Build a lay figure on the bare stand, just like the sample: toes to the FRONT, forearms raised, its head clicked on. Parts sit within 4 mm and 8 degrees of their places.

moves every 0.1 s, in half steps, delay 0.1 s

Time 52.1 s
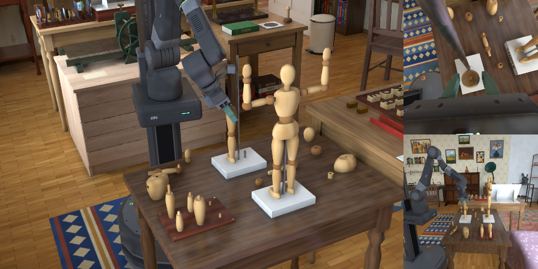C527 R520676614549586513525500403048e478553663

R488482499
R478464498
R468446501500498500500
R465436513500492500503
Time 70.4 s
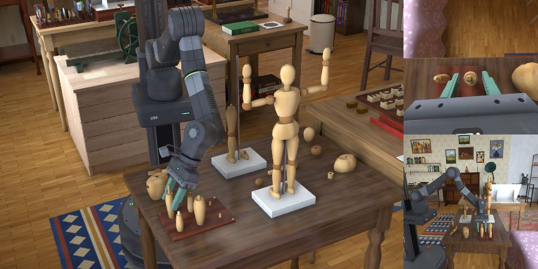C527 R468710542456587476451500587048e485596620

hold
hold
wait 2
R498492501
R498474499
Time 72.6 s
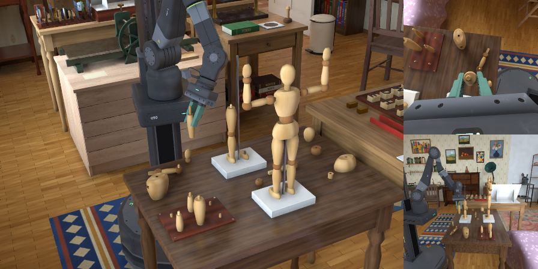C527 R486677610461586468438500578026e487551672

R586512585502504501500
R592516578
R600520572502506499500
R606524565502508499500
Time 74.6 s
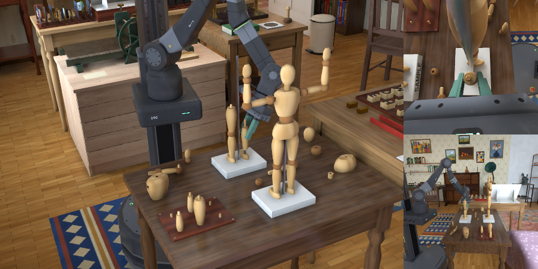C527 R530697618456587476451500587026e520571670

R498510501
R498510501
R498510501
R499512502
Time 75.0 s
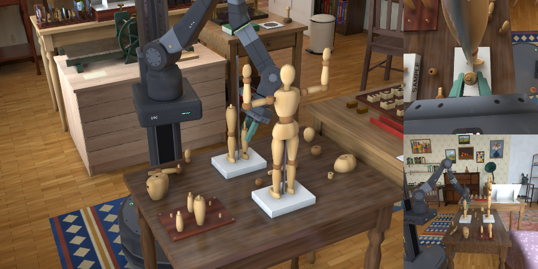C527 R530699618456587476451500587026e521572669

R499512502
R498510501
R498510501
R498510501
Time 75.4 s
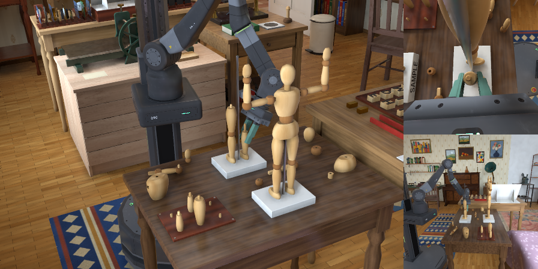C527 R530701618456587476451500587026e523574669

hold
hold
R498500501
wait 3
R498502501500500500514
hold
hold
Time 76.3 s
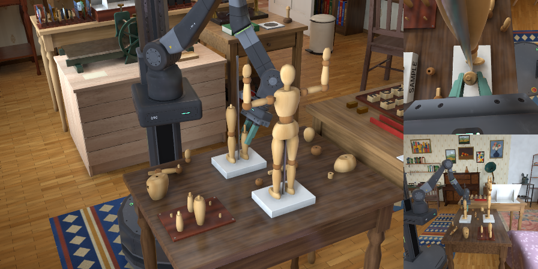C527 R530702618456587476451500587026e523574668

hold
hold
hold
R501494502
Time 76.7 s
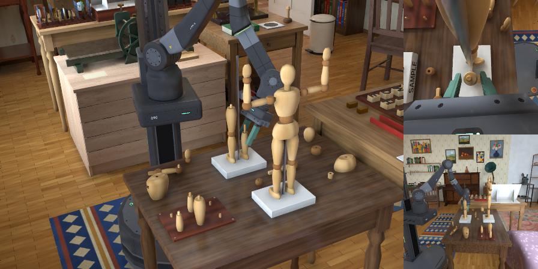C527 R530702618456587476451500587040e523574668

R509480507
R518466509
R530450511
R541444503
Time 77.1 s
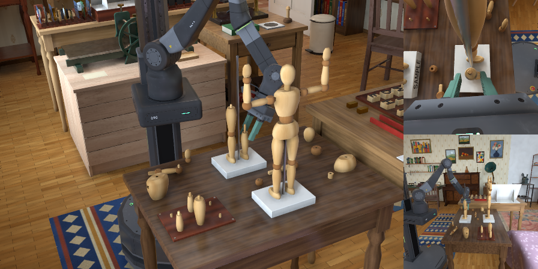C527 R533697619456587476451500587040e522572671

R553454482
R560476457500500500503
R552508434
R536538417500500500506
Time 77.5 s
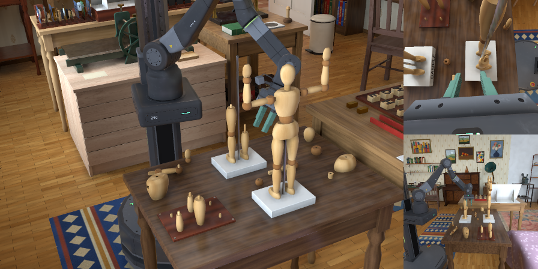C527 R545688614456587476451500587040e522572672

R513564408
R496578410498500499507
R485582421
R479574440
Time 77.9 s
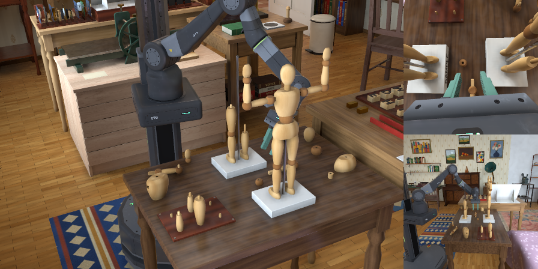C527 R547702594456586476451499587045e529587659

R477558462
R483538481
R490518493
hold
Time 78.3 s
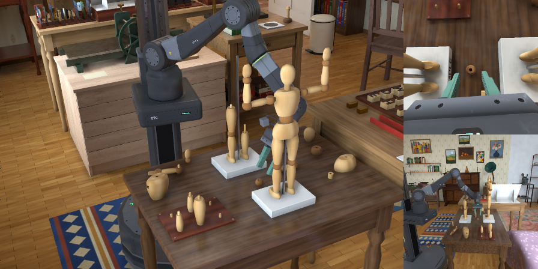C527 R544713587456586476451500587047e530596651

hold
R492512498
R485526494
R481534493
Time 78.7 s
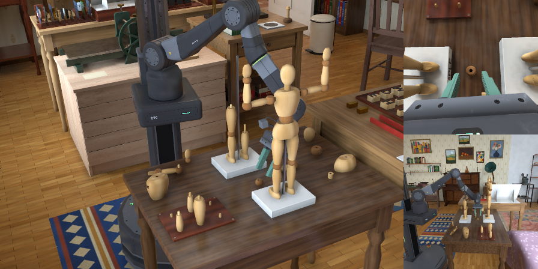C527 R543715586456586475451500587047e530597650

R481534493
R483528493
R487520494
R492514498
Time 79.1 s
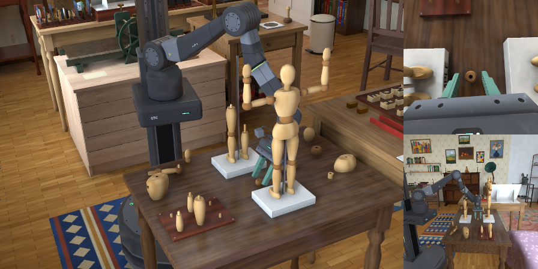C527 R540721585456586475451500587047e530601647

R494510498501500498474
hold
R498500501500500500500
hold
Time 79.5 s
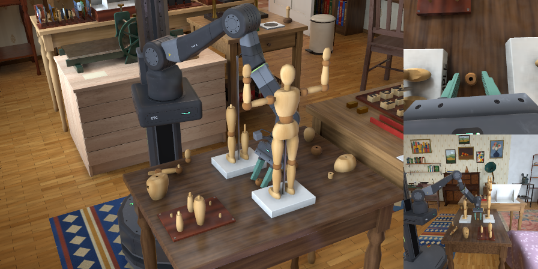C527 R539723584457587476451500587047e530602646

hold
hold
R498498501
R498482501
R498462501
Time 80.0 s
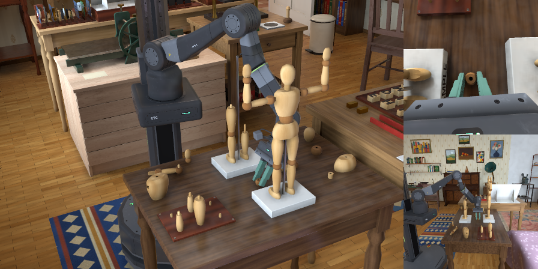C527 R539723584456587476451500587025e530602646

R503438505
R509420513
R515404527
R520396545
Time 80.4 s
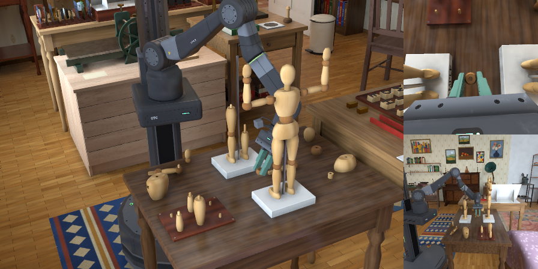C527 R540710585457587475451500587025e527593650

R519398564
R514408577
R502420590
R492432595
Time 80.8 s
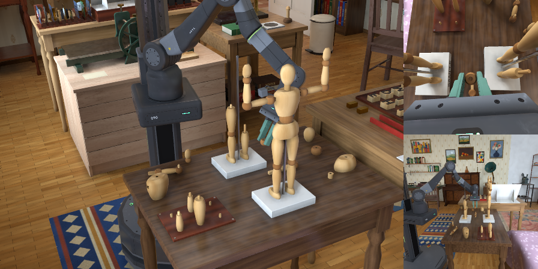C527 R544689598457587475451500587025e523578662

R476450587
R460468570
R444490544
R438510522
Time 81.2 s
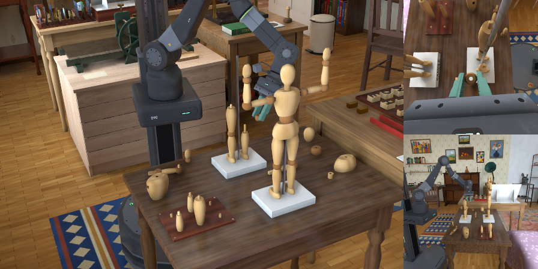C527 R540677616457587475451500587025e515565675

R451524505
R469528498
R486520498
hold
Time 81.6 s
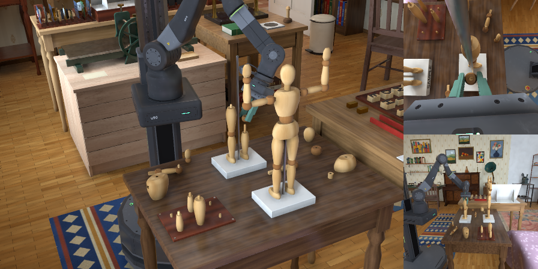C527 R530681618456587476451500587025e512562675

hold
R498500501
R498500501500500500490
R498506501
R498510501
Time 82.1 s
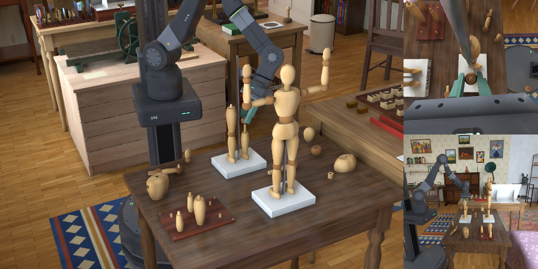C527 R529681618456587476451500587025e512563675

R498512501
R498512501
R498512501
R498512501
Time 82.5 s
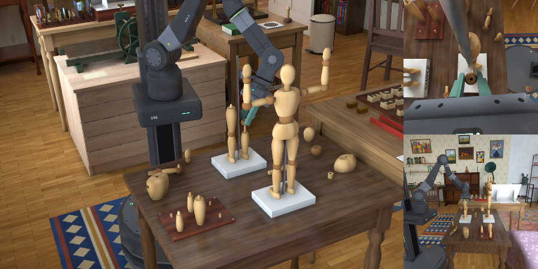C527 R529683618456587476451500587025e513564674

R498512501
R498512501
R498512501
R498512501
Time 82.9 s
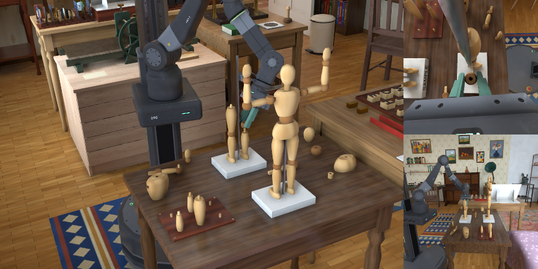C527 R529686618456587476451500587025e515565673

R499512502
R499512502
R498512501
R498512501
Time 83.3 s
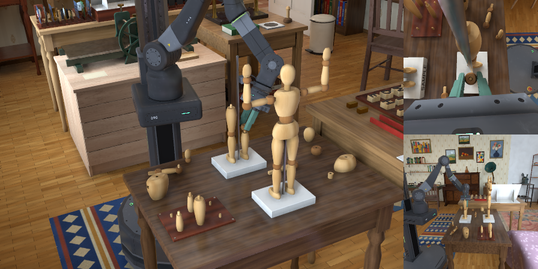C527 R529688618456587476451500587025e516566673

R498512501
R498512499
hold
hold
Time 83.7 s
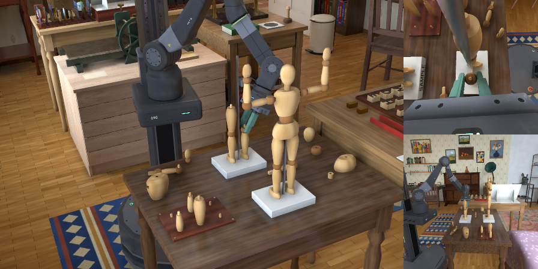C527 R529691618456587476451500587025e517568672

hold
R498502501500500500514
hold
hold
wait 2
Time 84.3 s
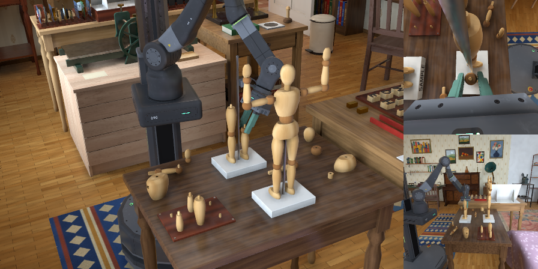C527 R529691618456587476451500587038e517568672

hold
R503492503
R510478509
R519458514
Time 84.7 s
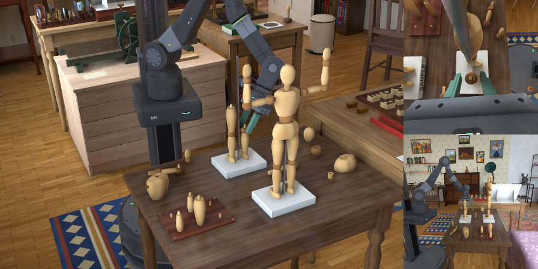C527 R530690618456587476451500587039e517567672

R525440515
R525420515501498498503
R525400515
R520386512501496498510
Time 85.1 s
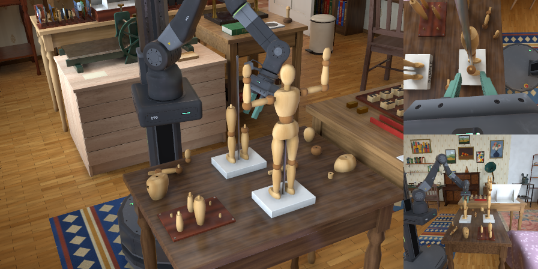C527 R536675622457587475450500587039e513562678

R512380508
R501378502501496498506
R491378495501494498500
R473384486502494499500
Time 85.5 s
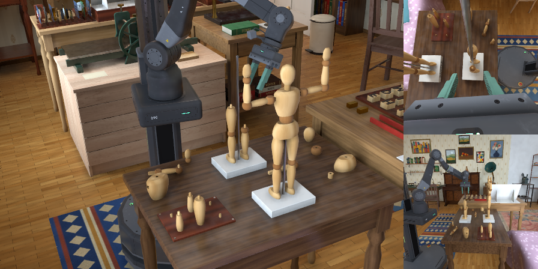C527 R538649623460588474447501585055e501553686

R453396476502494499500
R431416466501494498500
R411440456500494500500
R399466447502496501500
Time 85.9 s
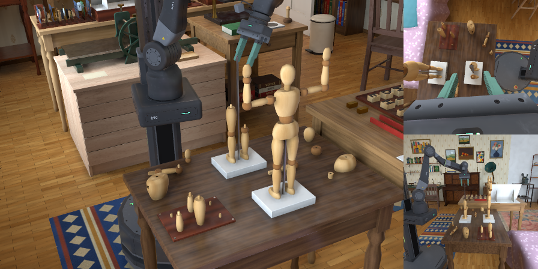C527 R527628617462589474443501582055e487546690

R394490441502496501500
R393508439500496500500
R395520437498496499500
R400532434498496499500
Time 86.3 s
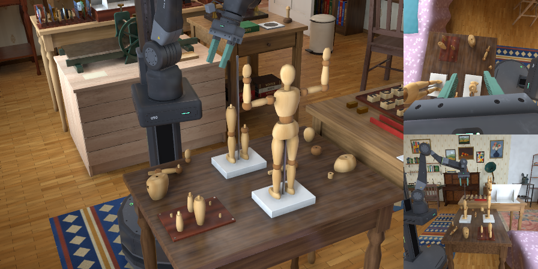C527 R504626604464589474441500581055e476544690

R405544432499494502500
R412554428
R422564424497496503500
R435574421495496503500
